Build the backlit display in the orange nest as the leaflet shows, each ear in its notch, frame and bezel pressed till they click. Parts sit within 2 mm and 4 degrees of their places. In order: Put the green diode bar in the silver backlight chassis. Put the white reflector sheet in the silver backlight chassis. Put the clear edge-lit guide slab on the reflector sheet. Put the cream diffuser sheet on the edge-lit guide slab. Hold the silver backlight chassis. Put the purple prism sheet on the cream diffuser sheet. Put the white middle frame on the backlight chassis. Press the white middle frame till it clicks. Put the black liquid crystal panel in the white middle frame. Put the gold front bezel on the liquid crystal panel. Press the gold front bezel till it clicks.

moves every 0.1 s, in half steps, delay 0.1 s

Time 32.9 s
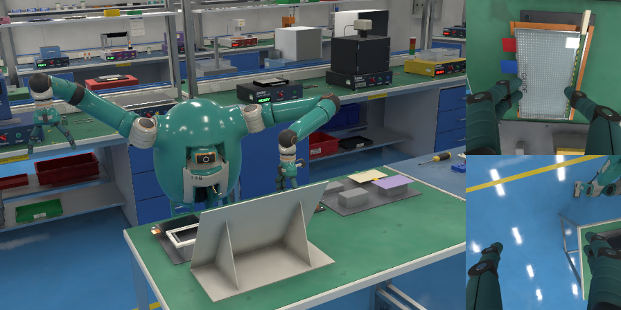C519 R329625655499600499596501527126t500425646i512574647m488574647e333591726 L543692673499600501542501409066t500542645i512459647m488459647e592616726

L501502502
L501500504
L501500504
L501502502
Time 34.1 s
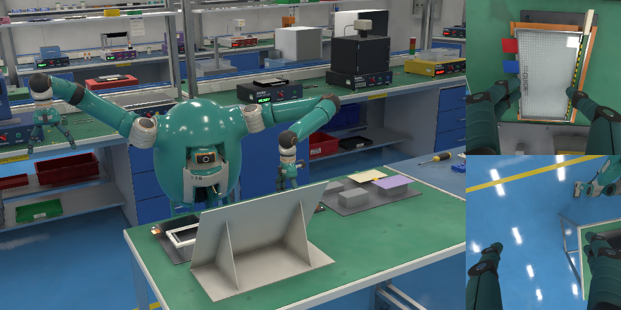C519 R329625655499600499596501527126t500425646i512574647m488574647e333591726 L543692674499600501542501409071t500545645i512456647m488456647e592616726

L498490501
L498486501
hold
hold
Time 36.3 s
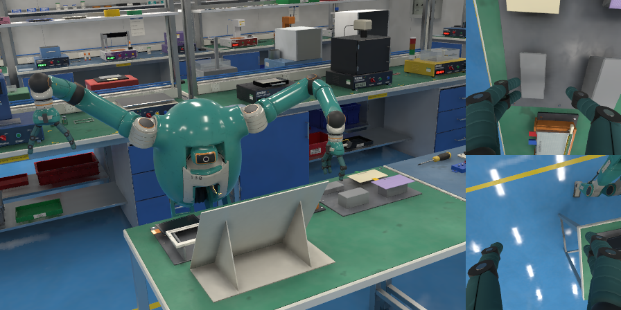C519 R329625655499600499596501527126t500425646i512574647m488574647e332591726 L599685710499600501543501409072t500545645i512456647m488456647e583604778

L590500557e488500521
L590500557e492500513
L588500557e496502508
L588498557e501504502
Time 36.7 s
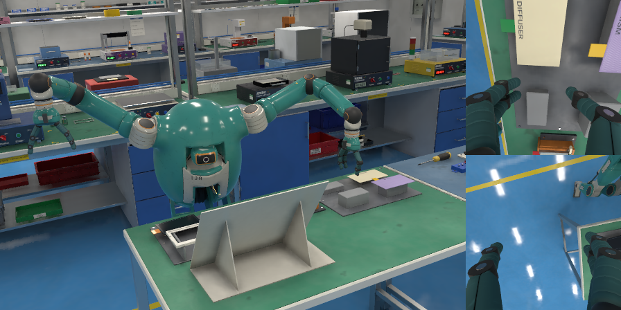C519 R329625655499600499596501527126t500425646i512574647m488574647e333592726 L616685720499600501543501410072t500545645i512456647m488456647e581605781

L590500557e506504494
L585502554e511506488
L577504548501500497500e511508484
L556508536e511508484
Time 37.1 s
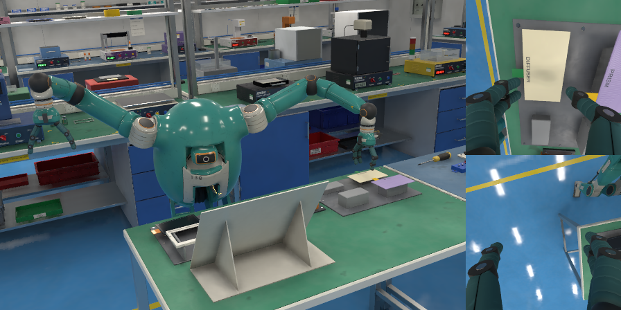C519 R329625655499600499596501527126t500425646i512574647m488574647e333591726 L635685732499600501543501410072t500545645i512456647m488456647e582606781

L535510522e508506487
L518506509e504502494
L505504503
hold
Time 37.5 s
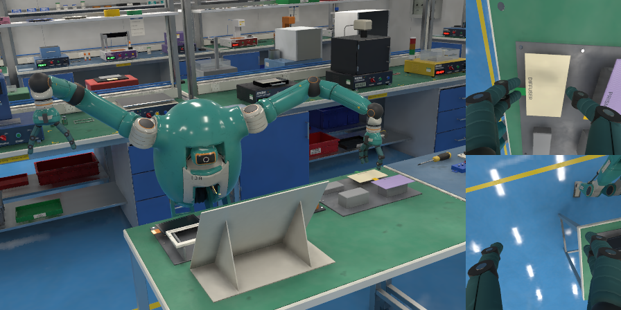C519 R329625655499600499596501527126t500425646i512574647m488574647e333591726 L642687736499600501542501409072t500545645i512456647m488456647e584607778

hold
hold
L503514497
L505530496
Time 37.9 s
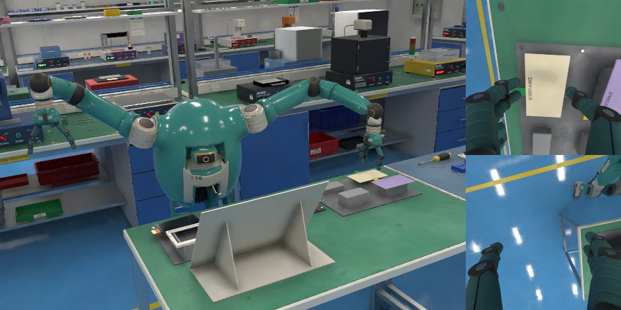C519 R329625655499600499596501527126t500425646i512574647m488574647e333591726 L642688736500600501543501410072t500545645i512456647m488456647e584607777

L505540496
L502540499
L500530500
L501520502
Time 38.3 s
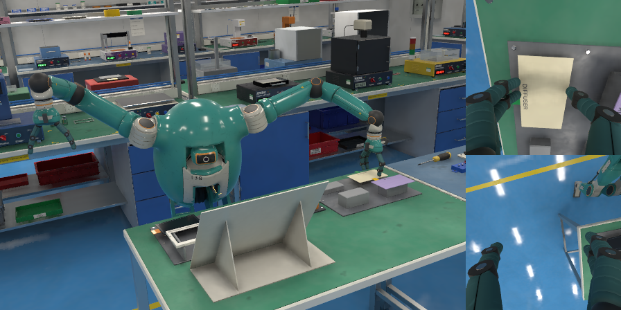C519 R329625655499600499596501527126t500425646i512574647m488574647e333591726 L642695736499600501543501410072t500545645i512456647m488456647e586608775

L500510500
hold
Lt500496500i500504500m500504500
Lt500489500i500511500m500511500
Lt500496500i500503500m500503500
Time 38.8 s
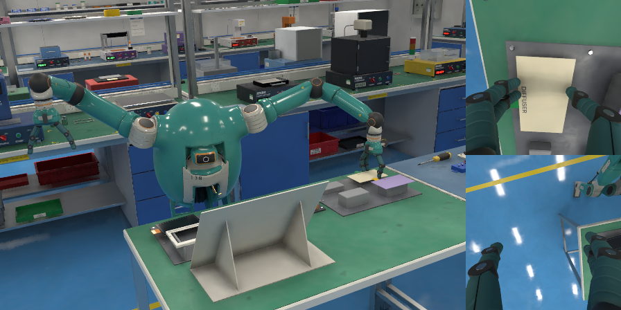C519 R329625655499600499596501527126t500425646i512574647m488574647e333591726 L643696736500600501543501410071t500545645i512456647m488456647e586608774

Lt500493500i500505500m500505500
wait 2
L499490498
L495474497
L477460487
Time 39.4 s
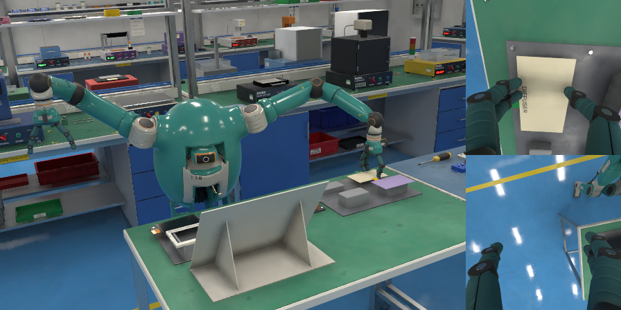C519 R329625655499600499596501527126t500425646i512574647m488574647e333591726 L642696736500600501543501410066t500542646i512458647m488458647e586608774

L453456471e484492528
L431464456e484494528
L419476447e487492519
L413484442e491492511
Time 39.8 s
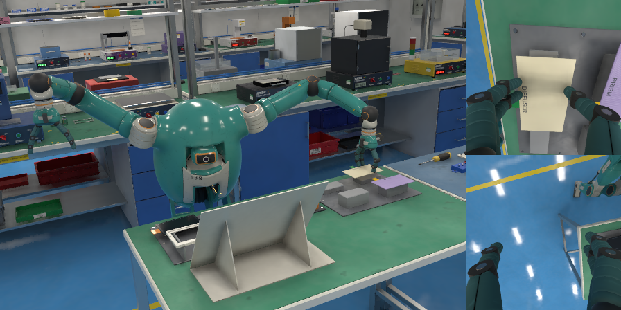C519 R329625655499600499596501527126t500425646i512574647m488574647e333591726 L633687730500600501543501410066t500542646i512458647m488458647e583606779

L412490443e496494501
L410494443e501496496
L410498443e505500490
L411498441e511502482
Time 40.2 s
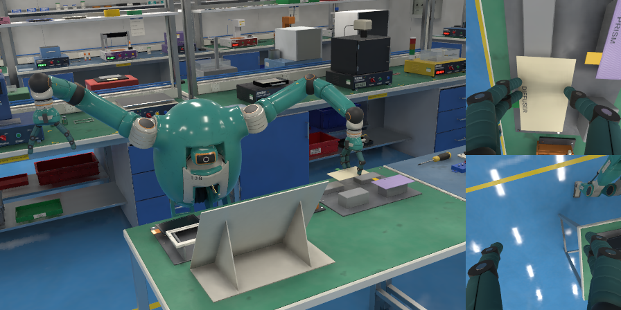C519 R329625655499600499596501527126t500425646i512574647m488574647e333591726 L614685718500600502543501410066t500542646i512458647m488458647e582605781

L409502442e515504474
L409500442e517504467
L409500442e520506460
L411500441e524508450
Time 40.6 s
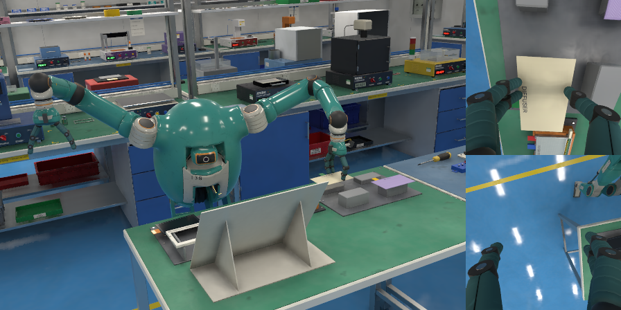C519 R329625655499600499596501527126t500425646i512574647m488574647e333591726 L595685705500600502542501409066t500542646i512458647m488458647e585605775

L411500441e525510441
L410502443
L410502443
L409502442
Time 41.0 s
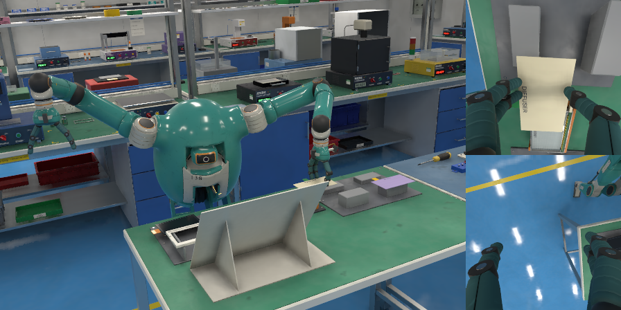C519 R329625655499600499596501527126t500425646i512574647m488574647e333591726 L573685691500600502542501409066t500542646i512458647m488458647e591608758

L412502443499500503500
L417510447
L428516454
L452522470
